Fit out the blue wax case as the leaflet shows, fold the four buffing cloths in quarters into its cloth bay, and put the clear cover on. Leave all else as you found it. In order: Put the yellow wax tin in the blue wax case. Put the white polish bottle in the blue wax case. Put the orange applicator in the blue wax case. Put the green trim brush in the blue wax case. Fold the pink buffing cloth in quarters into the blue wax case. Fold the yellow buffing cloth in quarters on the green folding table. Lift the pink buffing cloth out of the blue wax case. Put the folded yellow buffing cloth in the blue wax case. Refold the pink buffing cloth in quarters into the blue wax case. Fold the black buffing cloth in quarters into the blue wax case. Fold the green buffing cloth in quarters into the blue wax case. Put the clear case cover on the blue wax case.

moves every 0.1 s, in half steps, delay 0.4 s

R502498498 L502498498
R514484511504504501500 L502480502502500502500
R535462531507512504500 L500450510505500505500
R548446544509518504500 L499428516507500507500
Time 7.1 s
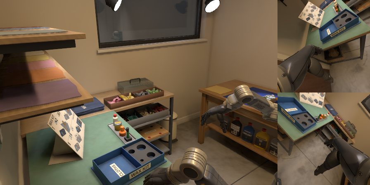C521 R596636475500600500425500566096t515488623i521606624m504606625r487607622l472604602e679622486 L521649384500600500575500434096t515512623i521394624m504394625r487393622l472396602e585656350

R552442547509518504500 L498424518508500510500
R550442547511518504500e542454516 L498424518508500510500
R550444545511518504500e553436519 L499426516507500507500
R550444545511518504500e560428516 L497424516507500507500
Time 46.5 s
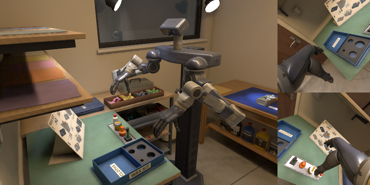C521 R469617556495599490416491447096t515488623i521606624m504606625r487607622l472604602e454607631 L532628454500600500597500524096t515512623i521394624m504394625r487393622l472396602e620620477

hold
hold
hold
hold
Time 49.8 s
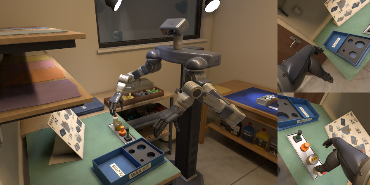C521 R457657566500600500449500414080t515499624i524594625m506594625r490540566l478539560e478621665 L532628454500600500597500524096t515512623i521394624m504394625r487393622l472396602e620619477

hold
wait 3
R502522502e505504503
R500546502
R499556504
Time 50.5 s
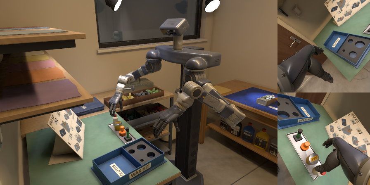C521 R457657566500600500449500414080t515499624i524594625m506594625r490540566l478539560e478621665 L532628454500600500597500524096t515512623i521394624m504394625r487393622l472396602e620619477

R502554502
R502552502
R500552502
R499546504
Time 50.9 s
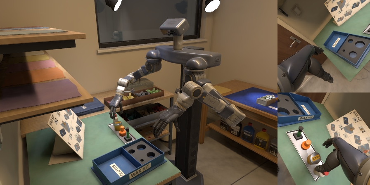C521 R457665566500600500449500414080t515499624i524594625m506594625r490540566l478539560e481624666 L532628454500600500597500524096t515512623i521394624m504394625r487393622l472396602e620620477

R499538504
R502528502
R502518502
R502508500
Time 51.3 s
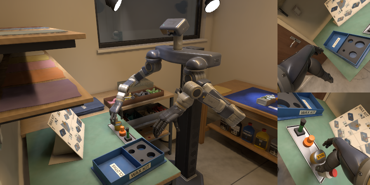C521 R456676567500600500449500414080t515499624i524594625m506594625r490540566l478539560e485629666 L532628454500600500597500524096t515512623i521394624m504394625r487393622l472396602e620619477

hold
hold
hold
Rt500506500i500495500m500495500
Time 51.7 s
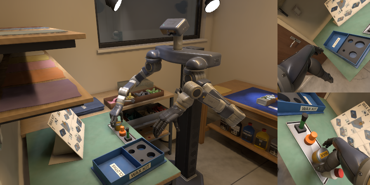C521 R456681567500600500449500414080t515499624i524594625m506594625r490540566l478539560e487630666 L532628454500600500597500524096t515512623i521394624m504394625r487393622l472396602e620620477

hold
Rt500506500i500495500m500495500
Rt500506500i500495500m500495500
Rt500505500i500495500m500495500
Rt500505500i500495500m500495500
Rt500505500i500495500m500495500
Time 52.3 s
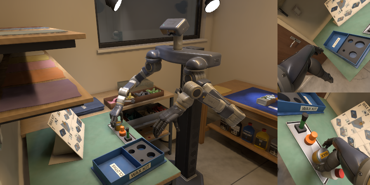C521 R456681567500600500449500414070t515505624i524589625m506589625r490540566l478539560e487630666 L532628454500600500597500524096t515512623i521394624m504394625r487393622l472396602e620620477

Rt500505500i500495500m500495500
Rt500504500i500495500m500495500
Rt500499500i500495500m500495500
Ri500495500m501500500
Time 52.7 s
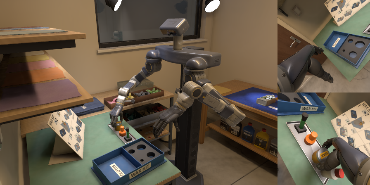C521 R456681567500600500449500414059t515510624i524584625m506584625r490540566l478539560e487630666 L532628454500600500597500524096t515512623i521394624m504394625r487393622l472396602e620620477

Rt500505500i500499500m500498500
Rt500515499i499497500m500496499r500500497l501501498
Rt501523497i499493499m500491498
Ri499491499r500500497l501501497
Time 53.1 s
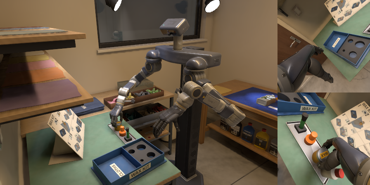C521 R456681567500600500449500414053t515511624i524578625m506579626r490540566l478539560e487630666 L532628454500600500597500524096t515512623i521394624m504394625r487393622l472396602e620620477

Rt501521496i499489498m500488497r500500497
Rr500500497l501500498
Rr500500497l500500498
Rr500500497l500500498
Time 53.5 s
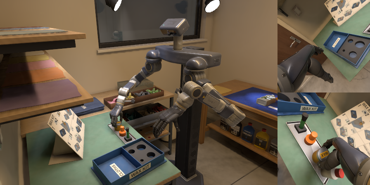C521 R456681567500600500449500414049t515515624i524578625m506579625r490540562l479540556e487630666 L532628454500600500597500524096t515512623i521394624m504394625r487393622l472396602e620620477

hold
Rr500501497l500501498
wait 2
Rr500501498l500501498
R500490502
R500474502
R502454502r499502499
R502434500e475472503
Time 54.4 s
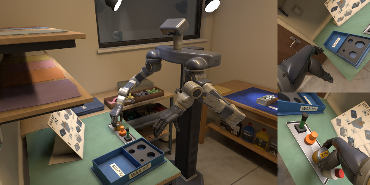C521 R456681567500600500449500414049t515515624i524578625m506579625r490541557l478541552e487630666 L532628454500600500597500524096t515512623i521394624m504394625r487393622l472396602e620620477

R502422502
R502420502
R505422497
R508424489
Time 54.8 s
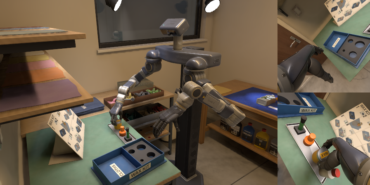C521 R456674567500600500449500414049t515515624i524578625m506579625r490543556l478542551e484627666 L532628454500600500597500524096t515512623i521394624m504394625r487393622l472396602e620619477

R519436475500496498500e452472472
R531462455500492500500e448480453
R541484439500490500500e451494439
R543496435500490500500e456502432
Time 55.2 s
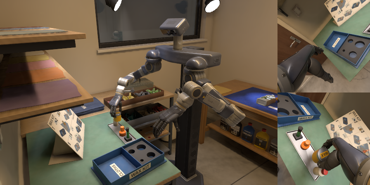C521 R457657566500600500449500414049t515515624i524578625m506579625r490543556l478542551e477621665 L532628454500600500597500523096t515512623i521394624m504394625r487393622l472396602e620619477

R545500436500490500500e461504429
R545502436500490500500e466504424
R546502434498490500500e472502423
R545502436498490500500
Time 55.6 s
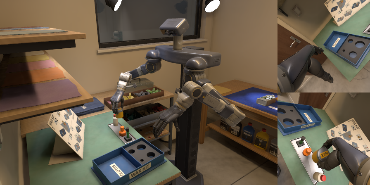C521 R464650555500600500454500411049t515515624i524578625m506579625r490543556l478542551e466618653 L532628454500600500597500524096t515512623i521394624m504394625r487393622l472396602e620619477

R545500438498490502500
R545500438500490502500
R543500437500490500500
R543500437498490500500e492492425
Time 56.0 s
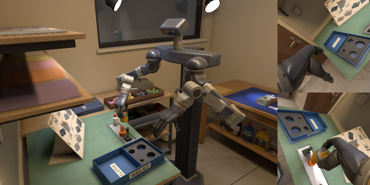C521 R473651541500600500461500408049t515515624i524578625m506579625r490543556l478542551e460619636 L532628454500600500597500524096t515512623i521394624m504394625r487393622l472396602e620619477

R543500437498490500500e496490426
R545500438500490500500e503492423
R545500436500490500500e507492424
R545500436498490500500e512492427
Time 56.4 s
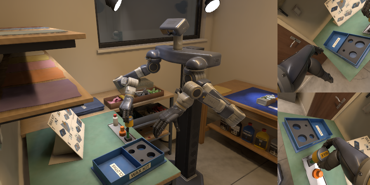C521 R483651526500600501468501405049t515515624i524578625m506579625r490543556l478542551e458618618 L532628454500600500597500524096t515512623i521394624m504394625r487393622l472396602e620620477

R543506439498490500500e515494436
R538518444498490500500e519500445
R530538459498492502500e520512461
R518560479e519526485
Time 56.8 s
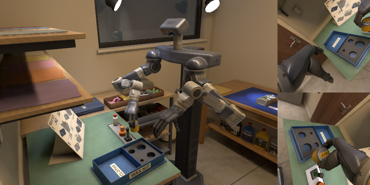C521 R492652512500600501475501403049t515515624i524578625m506579625r490543556l478542551e459616601 L532628454500600500597500524096t515512623i521394624m504394625r487393622l472396602e620619477

R505566493e516530503
R502552502
R501532504
hold
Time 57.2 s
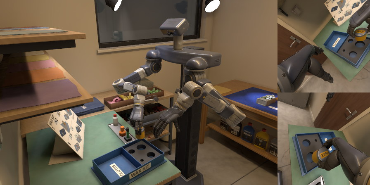C521 R500660500500600500482500402049t515515624i524578625m506579625r490543556l478542551e463618593 L532628454500600500597500524096t515512623i521394624m504394625r487393622l472396602e620620477

R500502502
hold
hold
R501496504
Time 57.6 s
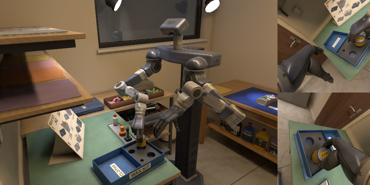C521 R500668500500600500482500402049t515515624i524578625m506579625r490543556l478542551e465622594 L532628454500600500597500523096t515512623i521394624m504394625r487393622l472396602e620619477

hold
hold
hold
hold
hold
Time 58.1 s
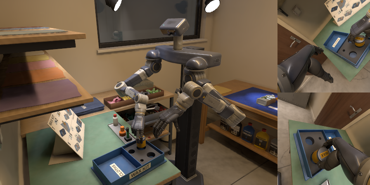C521 R500668500500600500482500402049t515515624i524578625m506579625r490543556l478542551e465622594 L532628454500600500597500524096t515512623i521394624m504394625r487393622l472396602e620619477

R502502502
R502508502
R502510502
R501508504
R499508504
R499508504
hold
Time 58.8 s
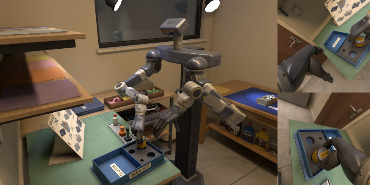C521 R500670500500600500482500402049t515515624i524578625m506579625r490543556l478542551e466623595 L532628454500600500597500524096t515512623i521394624m504394625r487393622l472396602e620619477

R502500502t502521497
hold
hold
hold
